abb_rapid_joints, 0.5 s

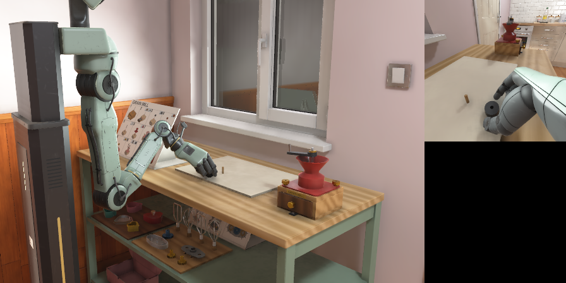R joints -20 -2 133 -43 -100 92, 534 4 35, 56 9 -82, 16 -99 0, 30, tips 20 22 149, 20 90 150, 8 53 89, -13 48 80. Torso joints 512. Base. Camera -444 -1419 573, 56 80 -23, 82 -57 0
MoveAbsJ [-19.5,-2.1,133.0,-43.2,-99.9,92.4], vmax, fine, tool0;
g_MoveTo 30.2;
Set_thumb [19.7,22.0,148.9];
Set_index [19.8,89.6,150.3];
Set_middle [8.3,53.0,89.2];
Set_ring [-13.4,48.2,79.9];
Set_torso [511.7];
Set_base [0.0,0.0,0.0];

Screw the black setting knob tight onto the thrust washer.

MoveAbsJ [-19.4,-2.2,131.9,-43.0,-98.9,93.2], vmax, fine, tool0;
g_MoveTo 15.9;
Set_thumb [19.7,30.7,149.0];
Set_index [20.9,76.7,150.4];
Set_middle [8.2,53.0,89.3];
Set_ring [-13.4,48.2,80.4];
